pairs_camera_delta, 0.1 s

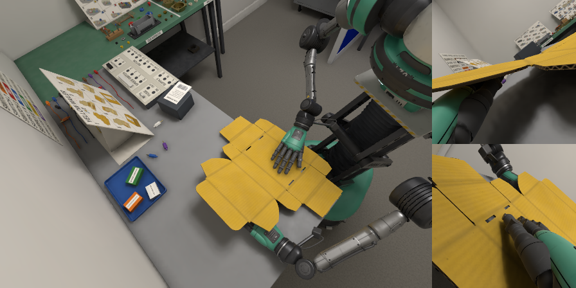R 296 66 847, -12 74 67, -53 52 -67, 32, tips 56 103 75, 27 145 95, 5 156 98, -18 147 95, -40 123 85. L 128 251 734, -34 0 94, 60 77 21, 29, tips 55 -104 75, 26 -141 100, 4 -153 102, -18 -145 97, -39 -120 88. Base. Camera 1559, -12 -48 -87

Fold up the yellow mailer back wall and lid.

R: position x=+2 y=-2 z=+2 rotation rx=+4.6 ry=+3.2 rz=-2.4 grip=-2 thumb thumb_x=+0 thumb_y=+1 thumb_z=+0 index index_x=-1 index_y=-3 index_z=+3 middle middle_x=+0 middle_y=-2 middle_z=+3 ring ring_x=+0 ring_y=-2 ring_z=+2 | L: position x=+12 y=-15 z=+6 rotation rx=+1.0 ry=+0.4 rz=+2.0 grip=-2 thumb thumb_x=+1 thumb_y=-1 thumb_z=-1 index index_x=+0 index_y=+1 index_z=+0 middle middle_x=+0 middle_y=+0 middle_z=+0 ring ring_x=+0 ring_y=+0 ring_z=+0 little little_x=-1 little_y=-3 little_z=-4 | base forward=+0 left=+0 turn_left=+0.0
